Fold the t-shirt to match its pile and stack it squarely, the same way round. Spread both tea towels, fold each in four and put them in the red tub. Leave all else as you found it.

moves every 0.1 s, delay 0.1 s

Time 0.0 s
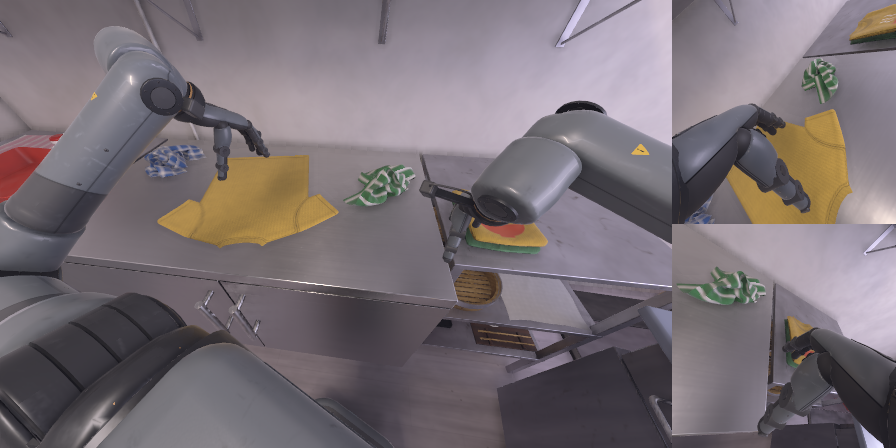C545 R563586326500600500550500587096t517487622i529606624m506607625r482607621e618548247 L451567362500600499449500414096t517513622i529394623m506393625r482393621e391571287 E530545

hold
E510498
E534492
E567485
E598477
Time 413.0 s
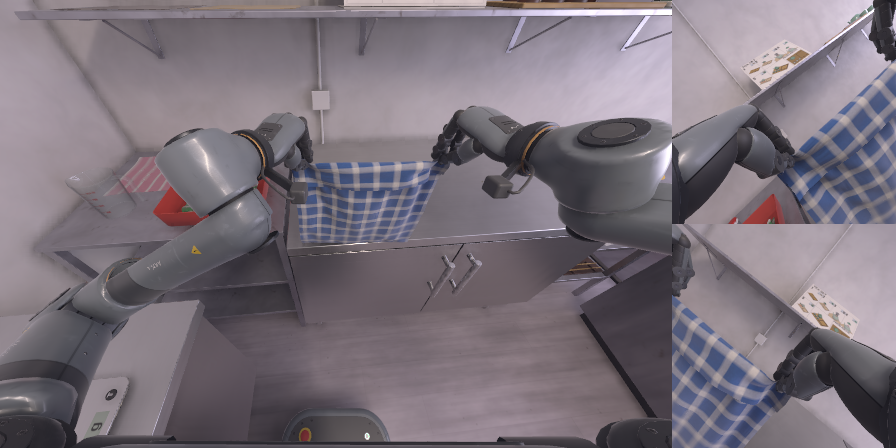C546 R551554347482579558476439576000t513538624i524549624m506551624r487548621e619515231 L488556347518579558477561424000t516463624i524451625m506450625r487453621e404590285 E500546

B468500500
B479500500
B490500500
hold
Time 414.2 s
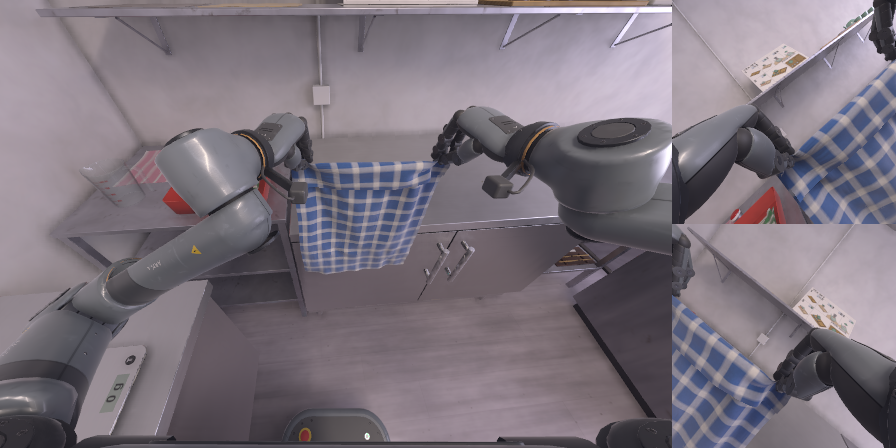C546 R551554347482579558476439576000t513538624i524549624m506551624r487548621e619515230 L488557347518580558477561424000t516463624i524451625m506450625r487453621e404590284 E500546

hold
hold
hold
hold
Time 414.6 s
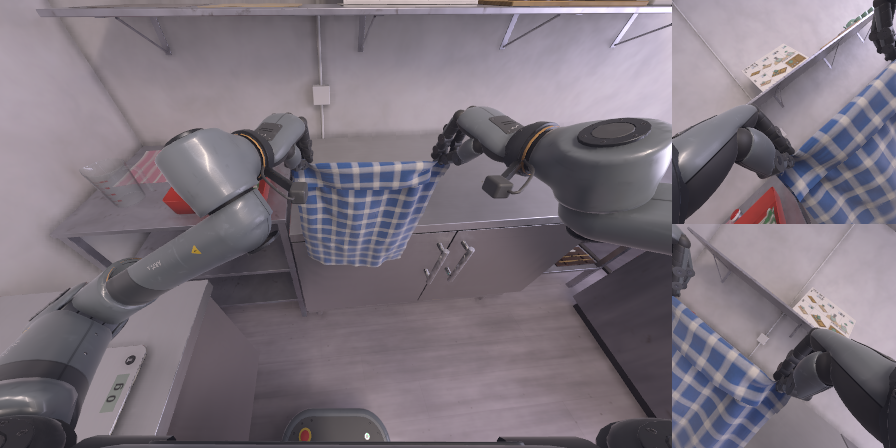C546 R551554347482579558476439576000t513538624i524549624m506551624r487548621e619515230 L488556347518580558477561424000t516463624i524451625m506450625r487453621e404590284 E500546

hold
hold
hold
hold
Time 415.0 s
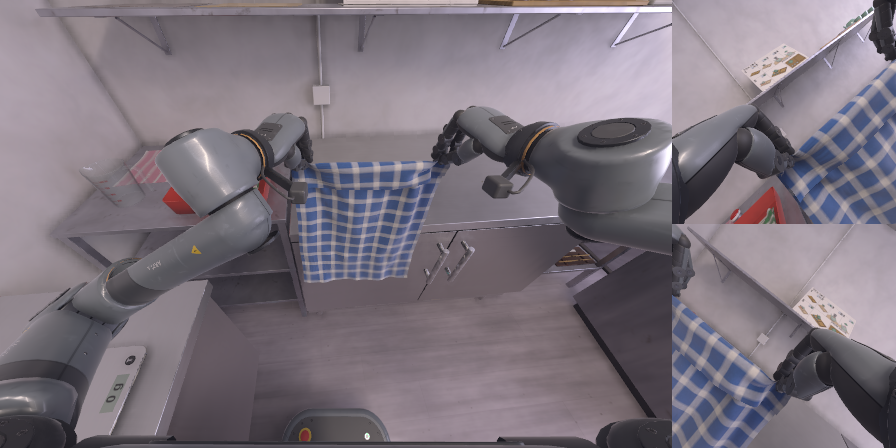C546 R551554347482579558476439576000t513538624i524549624m506551624r487548621e619515230 L488557347518580558477560424000t516463624i524451625m506450625r487453621e404590284 E500546

hold
hold
hold
hold
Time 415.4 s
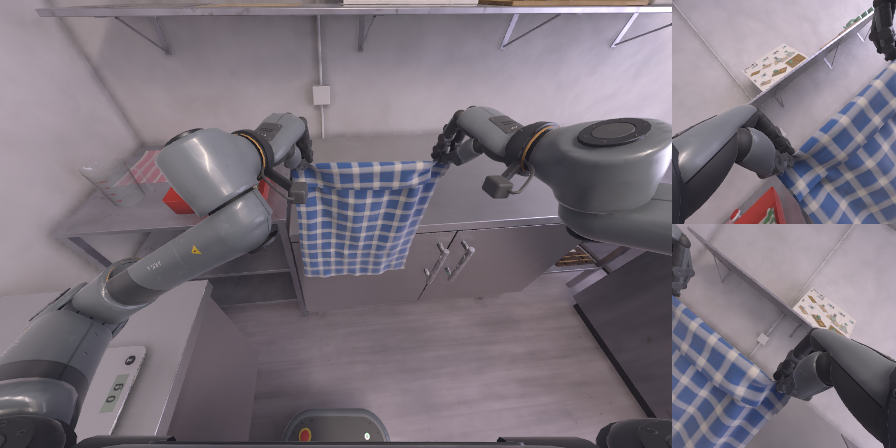C546 R551554347482579558476439576000t513538624i524549624m506551624r487548621e619515230 L488557347518580558477560424000t516463624i524451625m506450625r487453621e404590284 E500546

hold
hold
hold
hold
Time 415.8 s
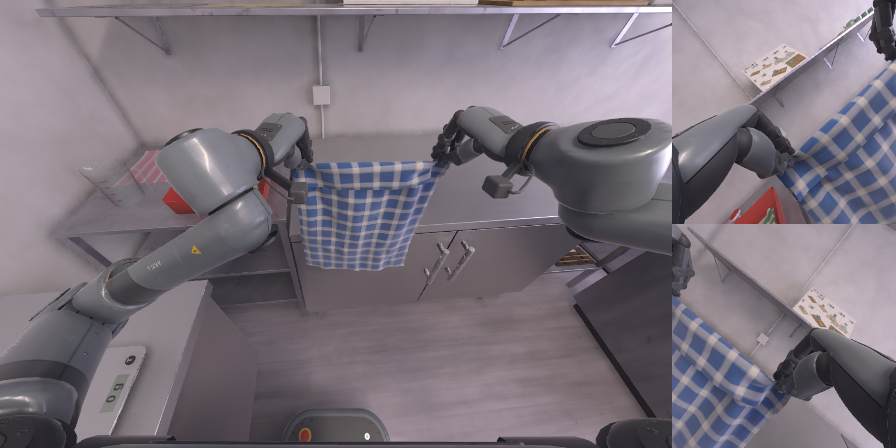C546 R551554347482579558476439576000t513538624i524549624m506551624r487548621e619515230 L488557347518580558477560424000t516463624i524451625m506450625r487453621e404590284 E500546

hold
hold
hold
hold
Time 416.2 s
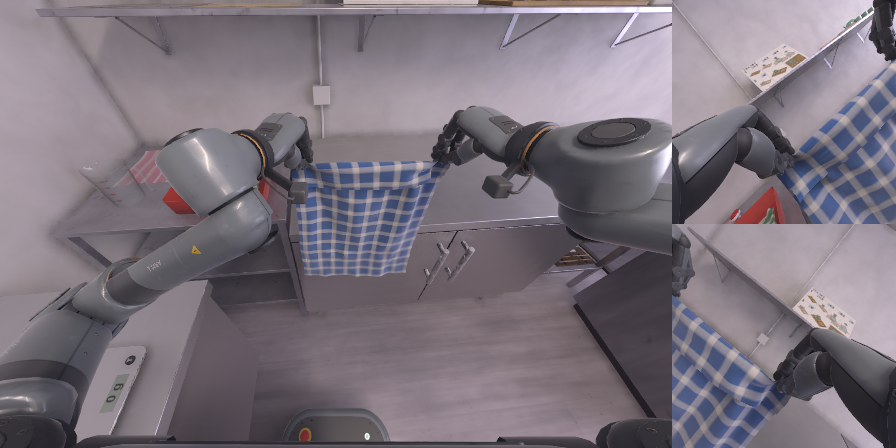C546 R551554347482579558476439576000t513538624i524549624m506551624r487548621e619515230 L488557347518580558477560424000t516463624i524451625m506450625r487453621e404590284 E500546

hold
hold
hold
hold
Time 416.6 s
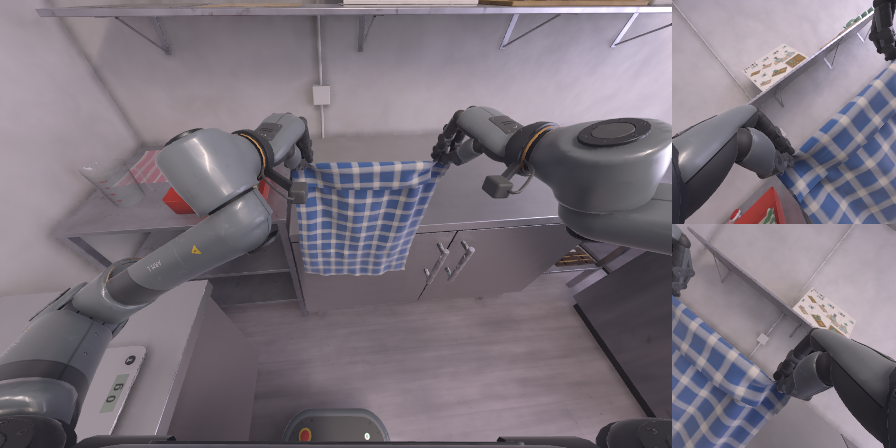C546 R551554347482579558476439576000t513538624i524549624m506551624r487548621e619515230 L488557347518580558477560424000t516463624i524451625m506450625r487453621e404590284 E500546

hold
hold
hold
hold
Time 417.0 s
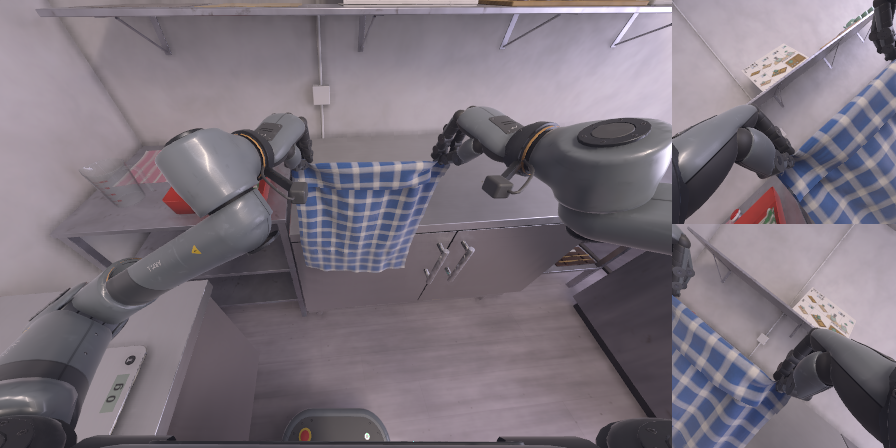C546 R551554347482579558476439576000t513538624i524549624m506551624r487548621e619515230 L488557347518580558477560424000t516463624i524451625m506450625r487453621e404590284 E500546

hold
hold
hold
hold
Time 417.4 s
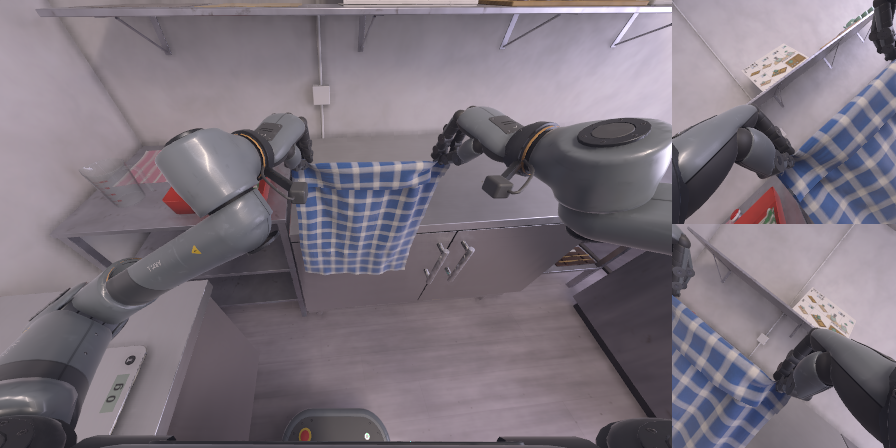C546 R551554347482579558476439576000t513538624i524549624m506551624r487548621e619515230 L488557347518580558477560424000t516463624i524451625m506450625r487453621e404590284 E500546

hold
hold
hold
hold
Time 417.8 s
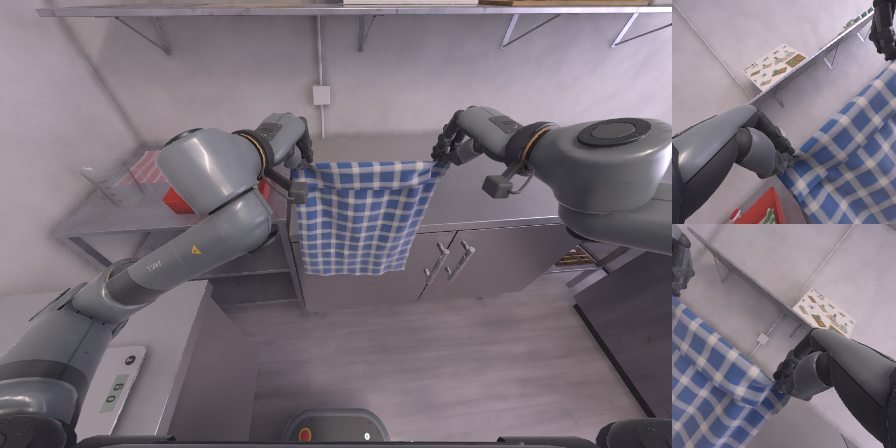C546 R551554347482579558476439576000t513538624i524549624m506551624r487548621e619515230 L488557347518580558477560424000t516463624i524451625m506450625r487453621e404590284 E500546

hold
R500508504499500500500 L500509504499500500500
R500518508498501499500 L500518508498499501500
R501525512496501499500 L501525512497499501500
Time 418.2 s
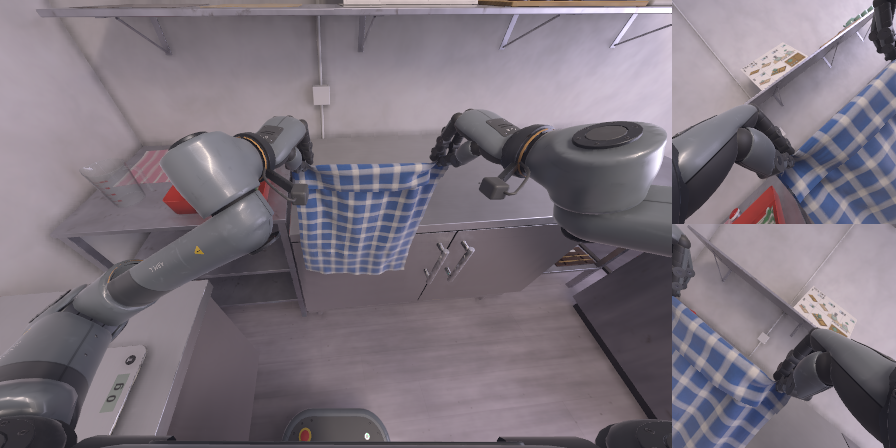C546 R551556348483580557476440577000t513538624i524549624m506551624r487548621e620516232 L488559348518580557477560423000t516463624i524451625m506450625r487453621e404591284 E500546

R501529514496501499500 L501529514496499501500
R502531515496502499500 L501532515495498502500
R503533515496503499500 L501534515495498502500
R502533515495502499500 L501533515496499501500
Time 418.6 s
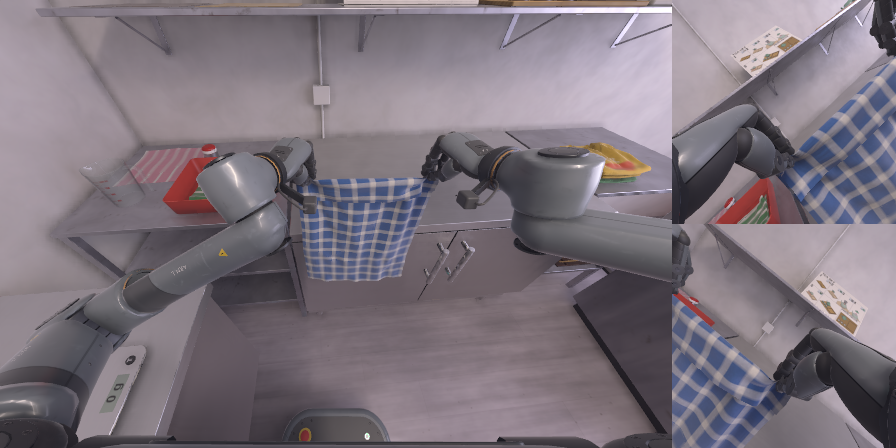C546 R552569354485584552478445581000t513538624i524549624m506551624r487548621e627531243 L489572354515584552477554419000t516463624i524451625m506450625r487453621e405594281 E500546

R499531514496501498500 L501530514496499501500
R498526511497501498500 L499526511497499501500e501503498
R499520508497501499500 L499520509498499501500e500501499
R500510504 L500511505
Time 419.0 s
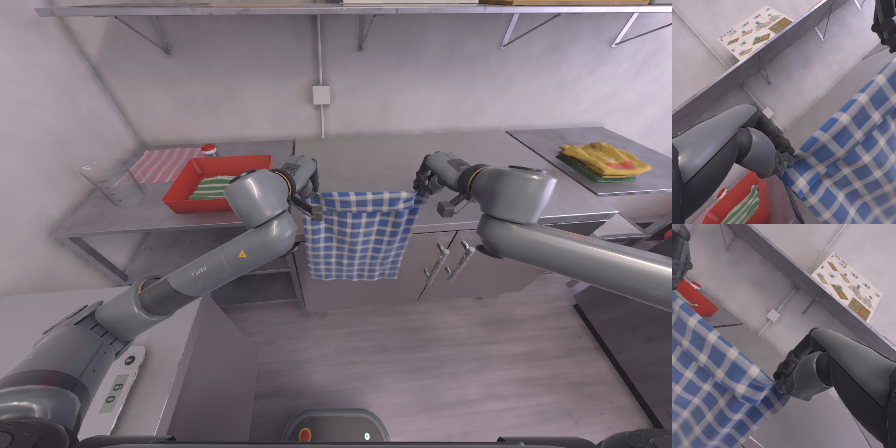C546 R552582359488587548478451584000t513538624i524549624m506551624r487548621e630552252 L489585359512587547478549416000t516463624i524451625m506450625r487453621e406597279 E500546

R500503501
hold
hold
hold
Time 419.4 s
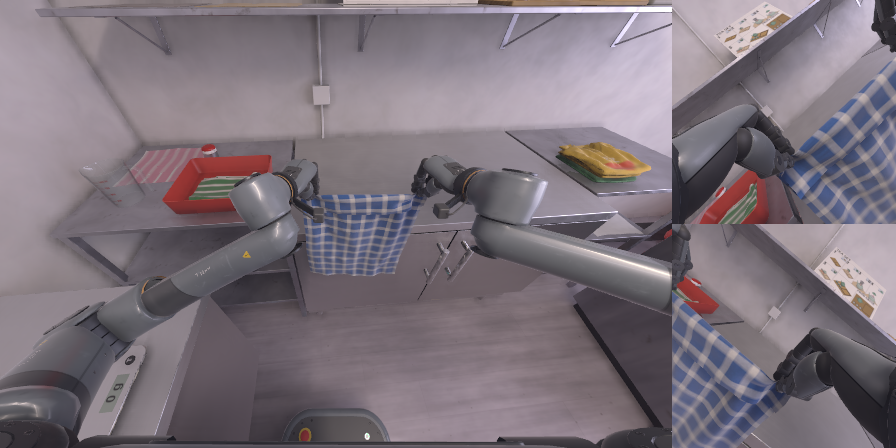C546 R552584360488588547479452585000t513538624i524549624m506551624r487548621e629555254 L489586360512587547478549415000t516463624i524451625m506450625r487453621e406597279 E500546

hold
B505500500
B515500500
L500500501499500500500 B526500500
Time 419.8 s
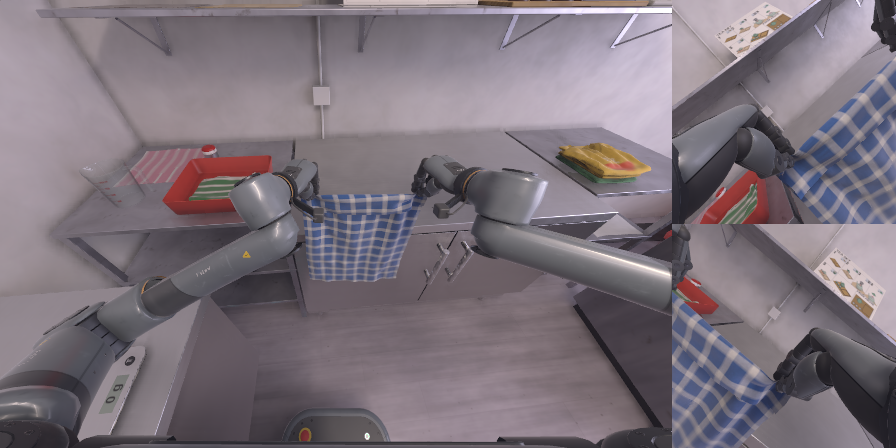C546 R552584360488587547479452585000t513538624i524549624m506551624r487548621e629555255 L489586360512587547478549416000t516463624i524451625m506450625r487453621e406597279 E500546

B537500500
B546500500
B554500499
B559500499
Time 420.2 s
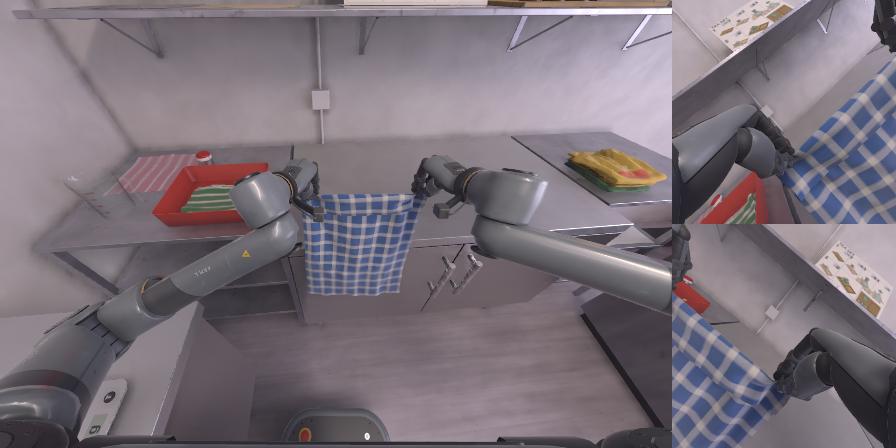C546 R552584360488587547479452585000t513538624i524549624m506551624r487548621e629555252 L489586360512588547478548415000t516463624i524451625m506450625r487453621e406597276 E500546

B563500499
B566500500
B566500500
B564500500
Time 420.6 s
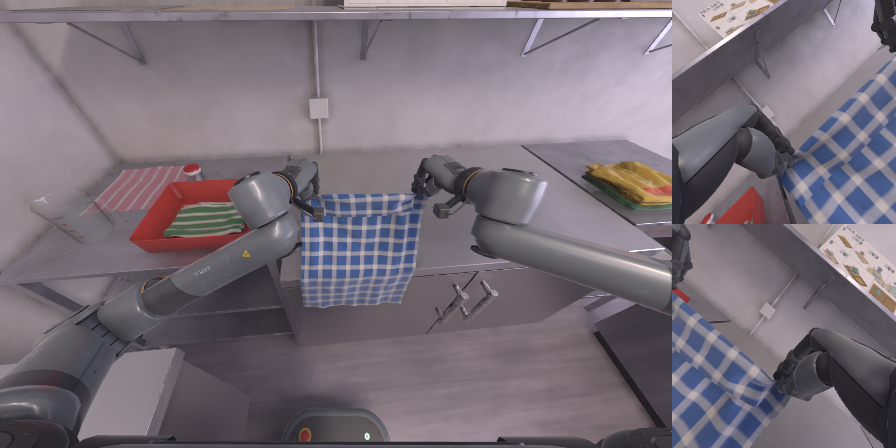C546 R552584360488588547479452585000t513538624i524549624m506551624r487548621e629555251 L489586360512588546478548415000t516463624i524451625m506450625r487453621e406597275 E500546

B560500499
B555500499
L500499498 B548500499
B539500500
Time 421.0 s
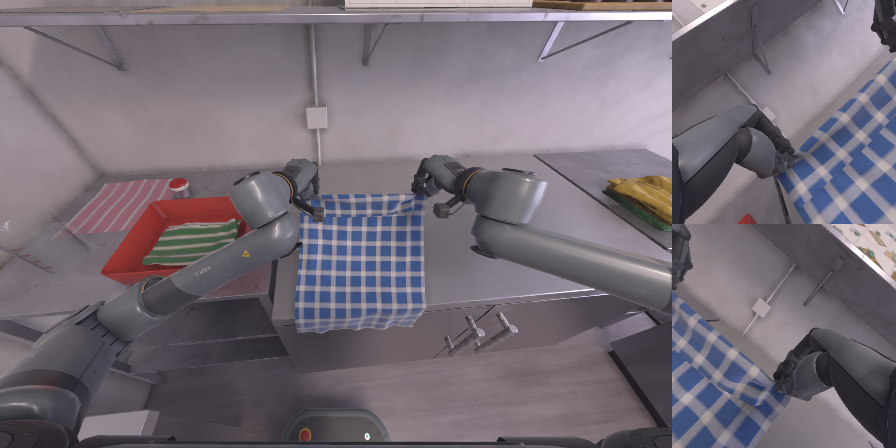C546 R552584360488588547479452585000t513538624i524549624m506551624r487548621e629555251 L489586360512588546478548415000t516463624i524451625m506450625r487453621e406597276 E500546

B529500500
B518500500
B508500500
hold
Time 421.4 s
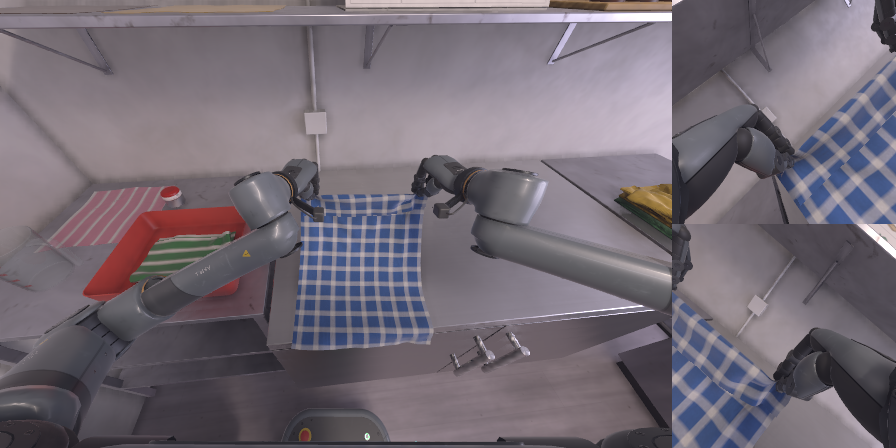C546 R552584360488588546479452585000t513538624i524549624m506551624r487548621e629555253 L489587360512588546478548415000t516463624i524451625m506450625r487453621e406597278 E500546

hold
hold
hold
hold
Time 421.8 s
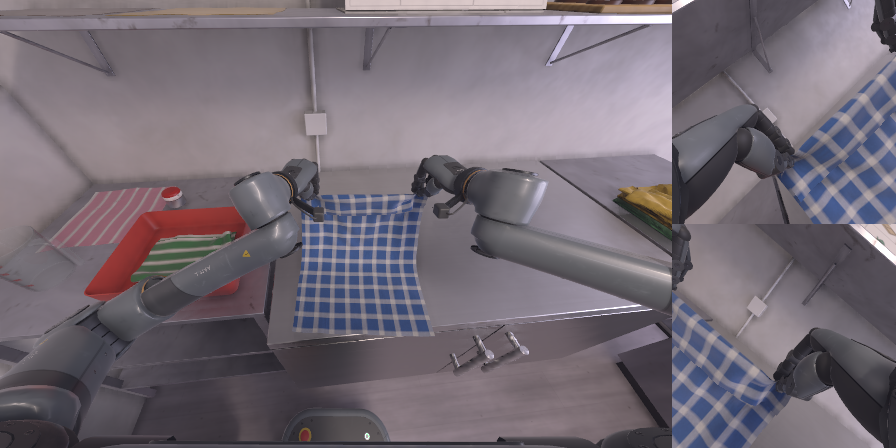C546 R552584360488587547479452585000t513538624i524549624m506551624r487548621e629555254 L489586360512588547478548415000t516463624i524451625m506450625r487453621e406597279 E500546

hold
hold
hold
hold
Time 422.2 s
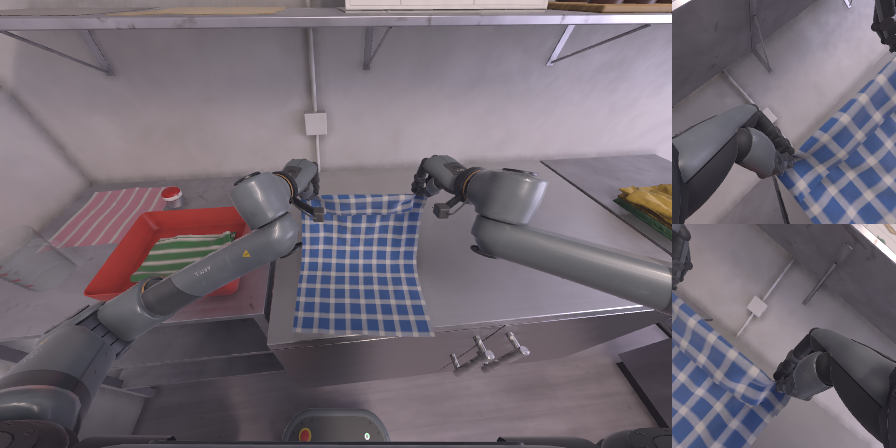C546 R552584360488588547479452585000t513538624i524549624m506551624r487548621e629555254 L489586360512588546478548415000t516463624i524451625m506450625r487453621e406597279 E500546

hold
hold
hold
hold
R500506507 L500505506
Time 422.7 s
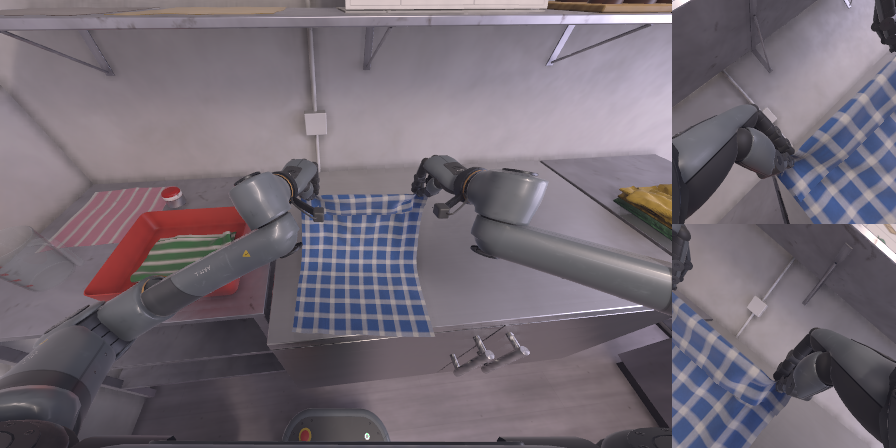C546 R552584360488588547479452585000t513538624i524549624m506551624r487548621e629555254 L489586360512588546478548415000t516463624i524451625m506450625r487453621e406597279 E500546

R499512514499500500500 L499511513499499500500
R498516519498500500500 L499516519498498500500
R498519522498499499500 L498518521498498501500
R498521524498499499500 L498520522498498501500
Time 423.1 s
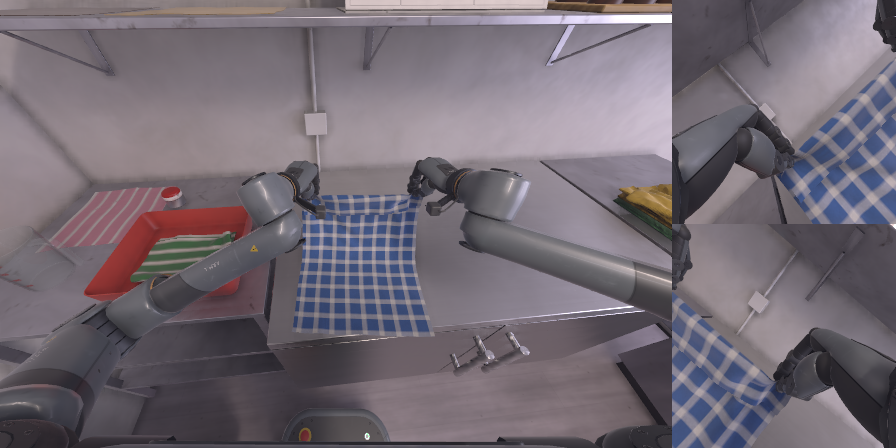C546 R552588365488588546479453586000t513538624i524549624m506551624r487548621e628561259 L489590365511588545479547414000t516463624i524451625m506450625r487453621e407598280 E500546

R498522525498500499500 L498521523498498500500
R498524528498500499500 L498523526498498500500
R498527530498499500500 L498525528498498500500
R498528531498499500500 L497526529498497501500
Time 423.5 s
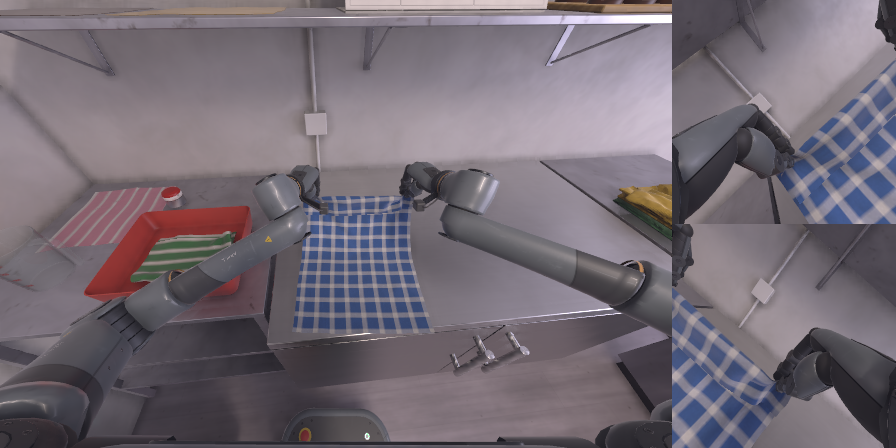C546 R551599378489590542477457587000t513538624i524549624m506551624r487548621e623570268 L488601377509590542482543412000t516463624i524451625m506450625r487453621e411599282 E500546

R499529531497500499500 L497527529498497501500e511499509
R498529532497501499500 L497528529498498500500
R498529532497502499500 L497528529497498500500
R498530531496502499500e477509524 L496528529496498501500
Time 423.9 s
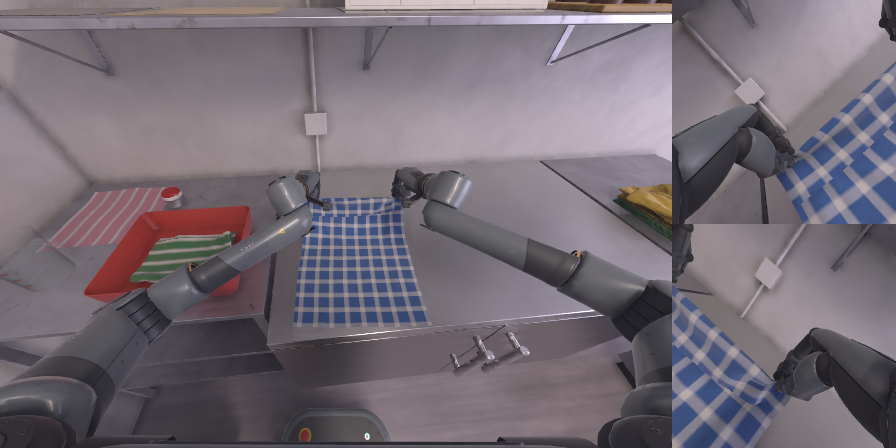C546 R550613392490592537477461589000t513538624i524549624m506552625r487548621e615577278 L487614390507592539485539409000t516463624i524451625m506450625r487453621e416599286 E500546

R498529530496502499500e477506523 L497526528496498501500
R499526528497502499500 L497525526497498500500
R499524525497502499500 L497523524497498500500
R499520521498502499500 L498518520497498500500
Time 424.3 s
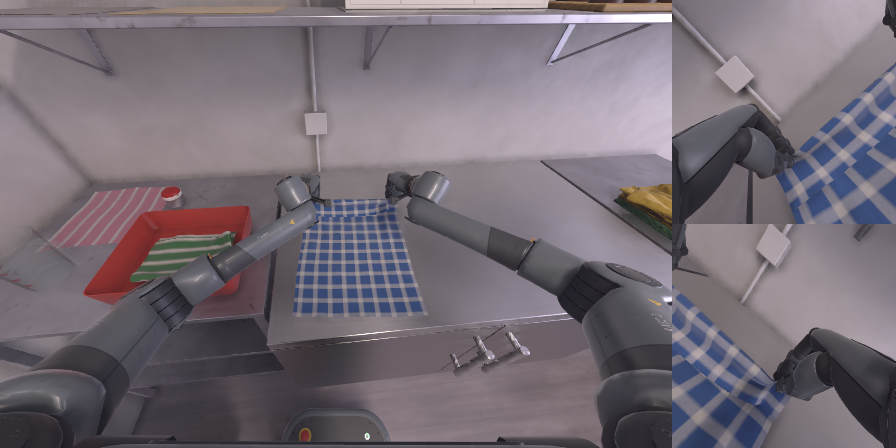C546 R549625405492594532478467592000t513538624i524549624m506552625r487548621e604580288 L486625402505594533487534407000t516463624i524451625m506450625r487453621e424598291 E500546

R500517519498502499500 L498515517498498500500
R500514516499502500500 L499513515499498500500
R500511512499502500500 L499510512499498501500
R500507506 L499506506
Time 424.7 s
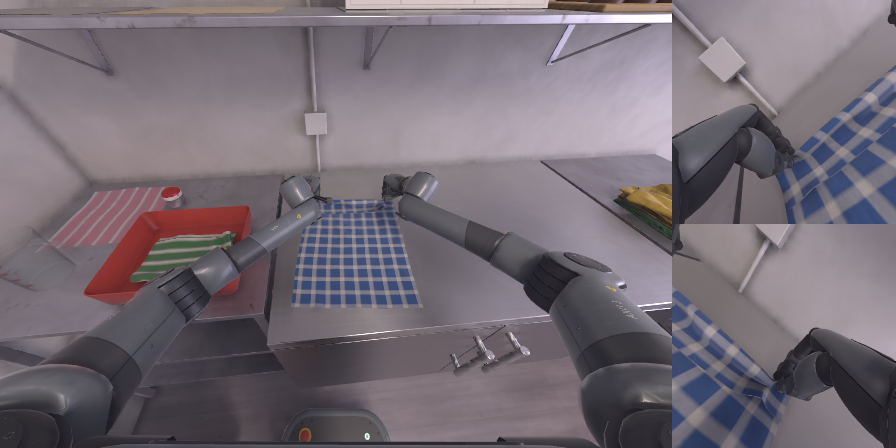C546 R548632413494595529480470593000t513538624i524549624m506552625r487548621e595582294 L486632410504595530490530405000t516463624i524451625m506450625r487453621e431596295 E500546

hold
hold
hold
hold
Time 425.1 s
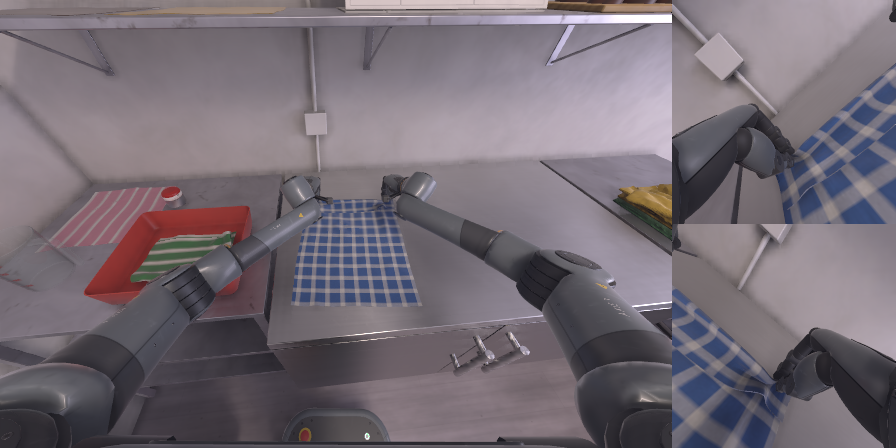C546 R548633414494596529481471594000t513538624i524549624m506552625r487548621e593583296 L486633411503595530490530405000t516463624i524451625m506450625r487453621e433595296 E500546

hold
L500501501
L500501501
hold
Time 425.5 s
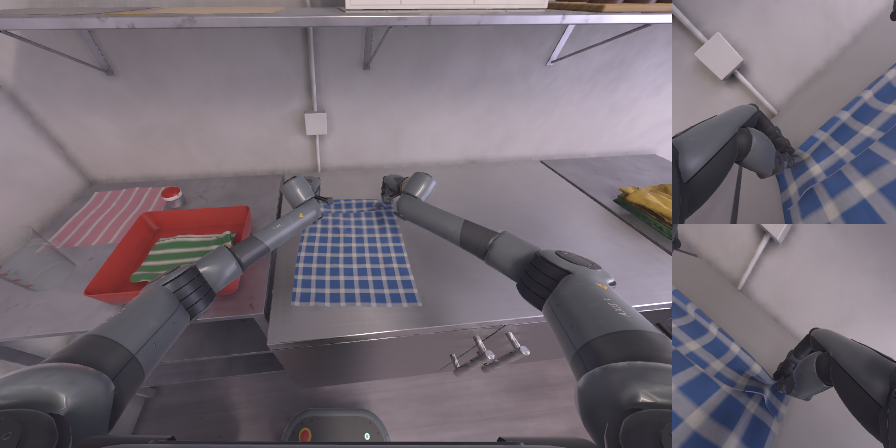C546 R548633414494596529481471594000t513538624i524549624m506552625r487548621e593583296 L486633411503595530490530405000t516463624i524451625m506450625r487453621e433595296 E500546

hold
R500500502t508532485i499485493m500493496r500504501 L499500502t505470486i499517492m500507496r500496501
R500500503t505507496i501507501m500510500r499516503 L499500503t502493496i500496500m500490500r499486502
R500500503t504479500i503531502m500525501r497533502 L499500503t501520500i503471502m500471500r497468502
R500499503t504468501i503534502m500528501r497534500 L500499503t500531500i503466500m500467500r497466500
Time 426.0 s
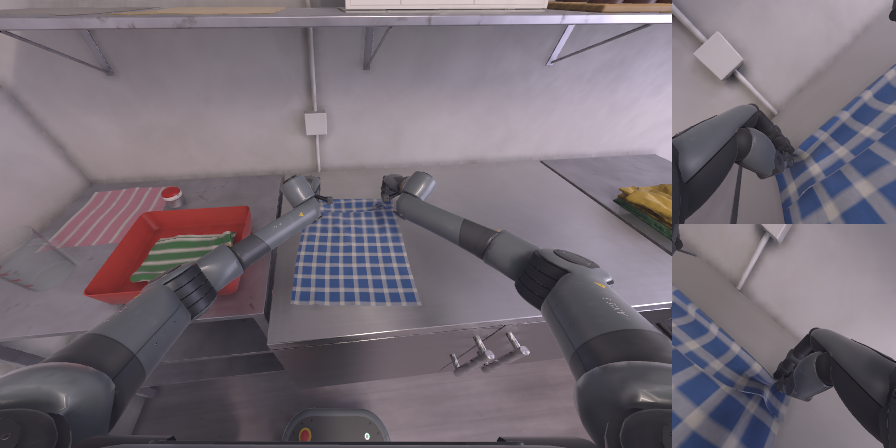C546 R548633414494596529481471594000t514540623i524553625m506557624r487557623e592583296 L485633412503595530490530405000t516461623i524447625m506444625r487444623e434595297 E500546

R499498502t502465501i502526499m500521500r498522498 L501498502t500533501m500474500r498478498
R499498502t500482499i501514498m500514499r499511498 L500498502t500518500i502485498
R499498501 L500498501r500495498
R499499501t500497499r500502499 L500499501t500503500
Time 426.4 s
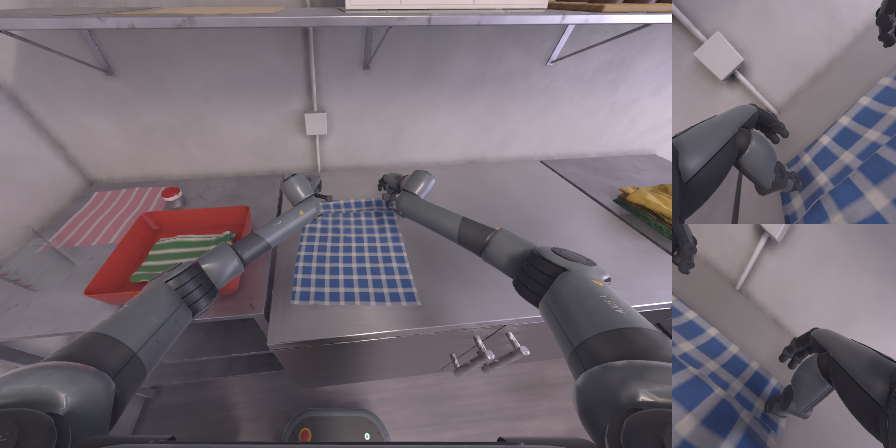C546 R548633416494596529481471594061t517507624i527585625m506584625r484586622e591582297 L485633413503595530490530405062t517493624i527415625m506414625r484417621e435594297 E500546

R500498501t500499500 L500498501r500497500
R500497501 L500497501
R500494500t500501500 L500495500t500499500
R500492500t500501500 L500493499
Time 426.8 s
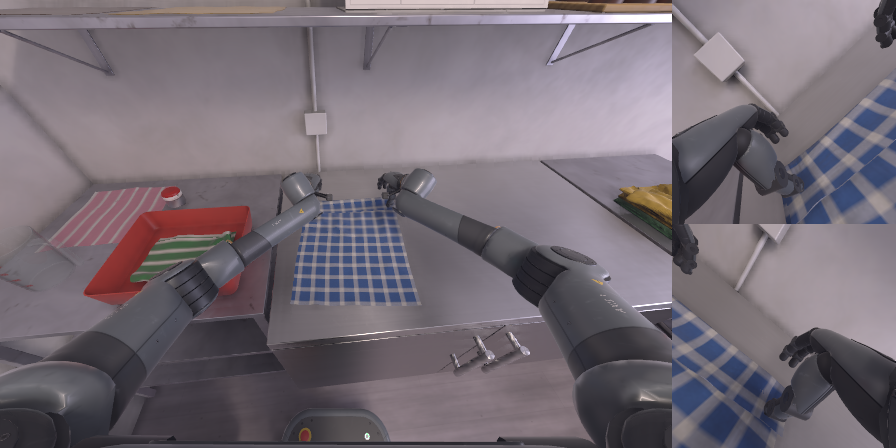C546 R548632416494596529481471594064t517506623i527587625m506587625r484587621e591582297 L485632413503595530490530405065t517495624i527413625m506413625r484413621e435594298 E500546

R500490500 L500489500
R500487500 L500487500
R500485500 L500486500
R500485499 L500485499e495493503
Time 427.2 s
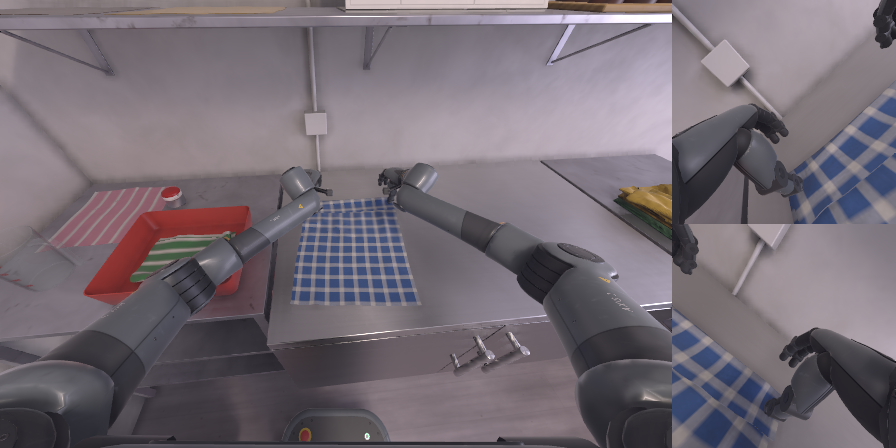C546 R548627416494596529481470594064t517507623i527587625m506587625r484587621e592580297 L485627413503595530490530405064t517494624i527413625m506413625r484413621e434593298 E500546

R500489496 L501488496
R499493492500501500500 L501493493
R499496490 L501496491
R499495489 L502495490500499499500
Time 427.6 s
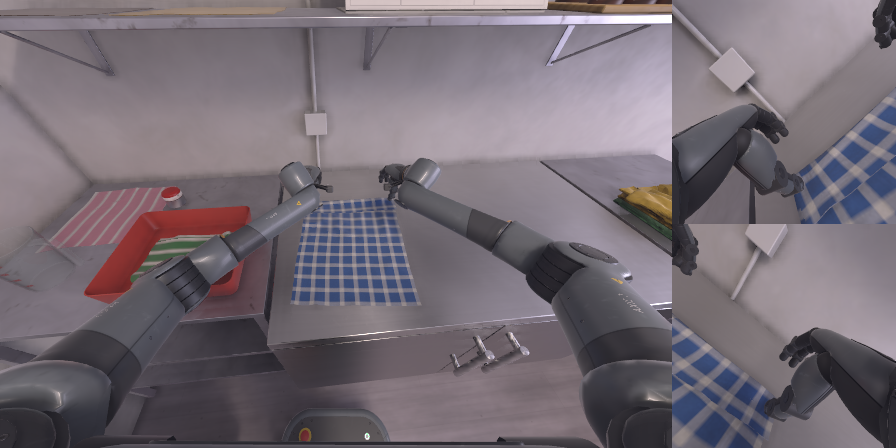C546 R548623414494596529482470594064t517507623i527587625m506587625r484587621e595578296 L486623411503595530490530405064t517494624i527413625m506413625r484413621e432592298 E500546

R499495487 L503496488
R499496485 L502496486
R498495484e512497492 L502495485
R498495483e513497491 L502496483500499500500
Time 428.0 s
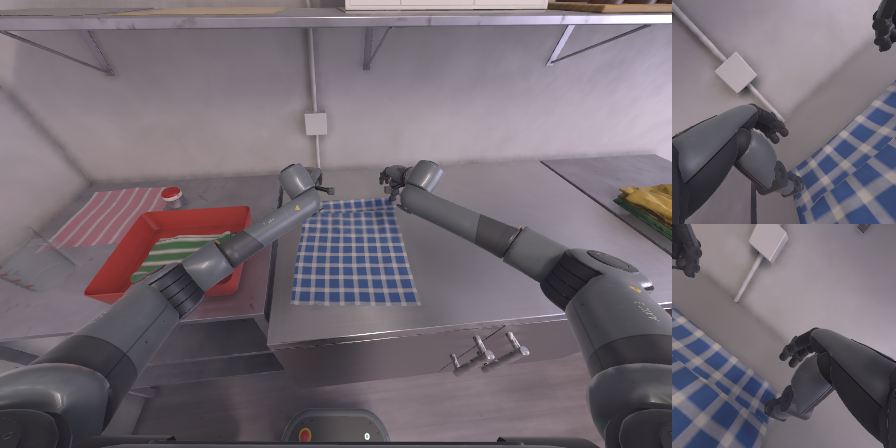C546 R547621408494595529482470594064t517507623i527587625m506587625r484587621e599579293 L487621405503595530491530405064t517494624i527413625m506413625r484413621e429594296 E500546

R498497480500501500500e513499490 L503497481
R498497478e513501488 L503498480
R498498476 L503498477499499501500
R497499473499500500500 L503499474
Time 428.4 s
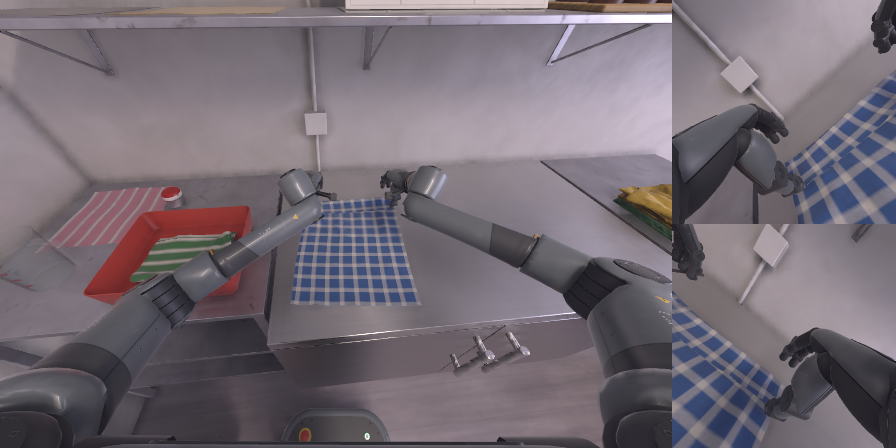C546 R547619399495595530483470594064t517507623i527587625m506587625r484587621e605578288 L488619397503595530492530405064t517494624i527413625m506413625r484413621e425597292 E500546

R497501469 L503501471
R497502465499501500500 L503502467e487509485
R496502461 L503503462499499500500e486509483
R496503457 L503503459
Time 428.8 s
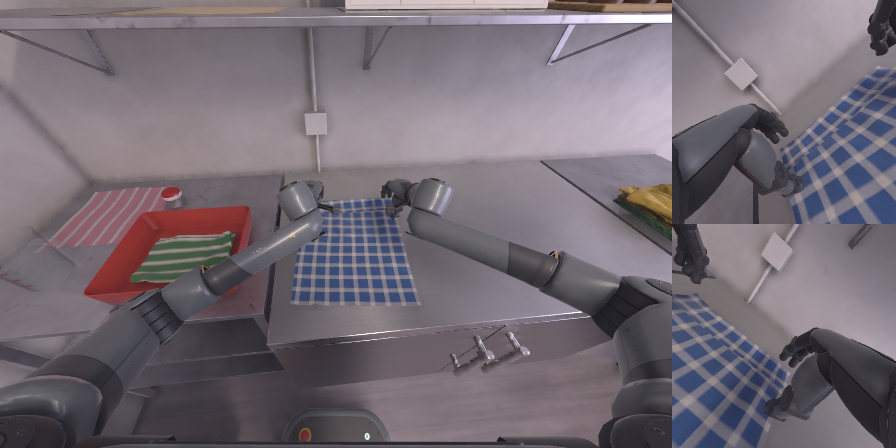C546 R545620384495596529484471594064t517507623i527587625m506587625r484587621e611579281 L489620383502596530493530405064t517494624i527413625m506413625r484413621e420601286 E500546

R497504455 L502504457
R497505455499501500500e515497477 L503505456
R496505455 L503506457499499500500
R496506457 L502506460e491508480
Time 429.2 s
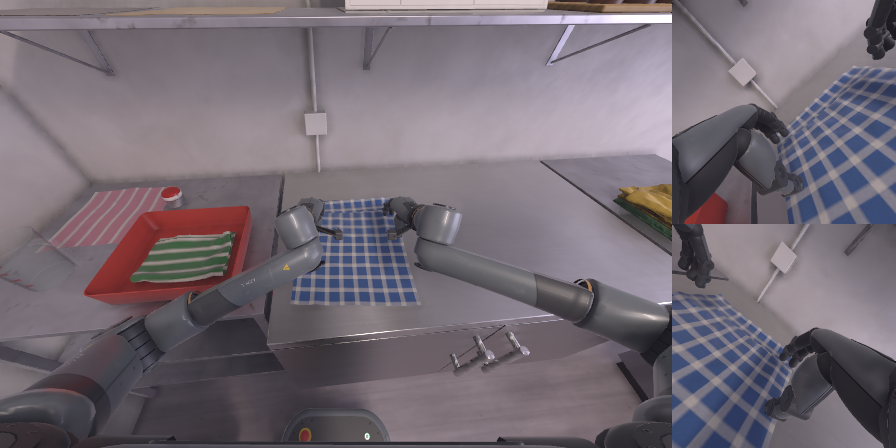C546 R544621365495596529485471594064t517507623i527587625m506587625r484587621e618579270 L490622364502596529494529405064t517494624i527413625m506413625r484413621e415606277 E500546

R496507460499500500500 L502506463e491506482
R497507464 L501507466
R498507470499501500500 L501507471
R498507475 L501507476499499500500
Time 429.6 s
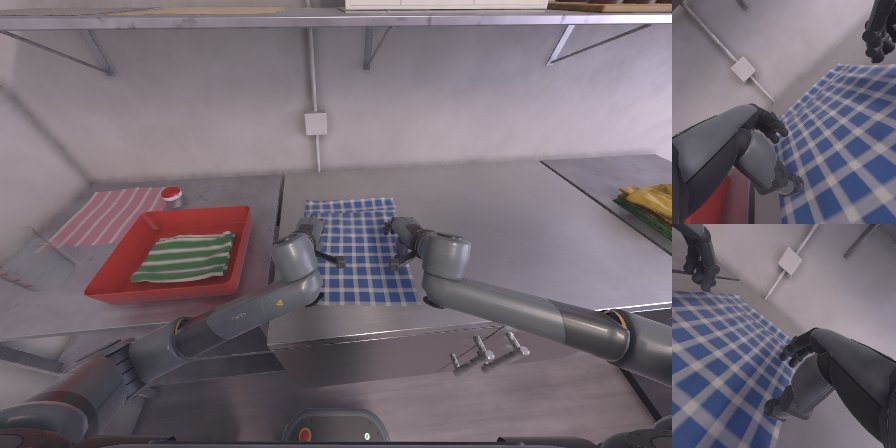C546 R543624350495596528485471595064t517507623i527587625m506587625r484587621e623579261 L490624350502596529495529404064t517494624i527413625m506413625r484413621e412609269 E500546

R498509479 L501509481
R498510483 L501510484
R499511486499500500500 L500511487
R499512489 L500511490
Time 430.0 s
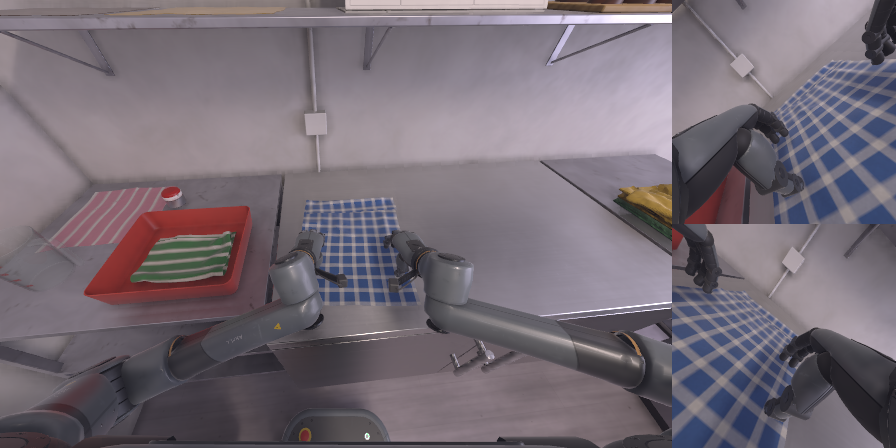C546 R542628339496596528486472595064t517507623i527587625m506587625r484587621e624580255 L490628341502596528496528404064t517494624i527413625m506413625r484413621e410612263 E500546

R499511493 L500510494
R500509497 L500509497
R500507499 L500508499e497498500
R500506499 L500506500e497498501
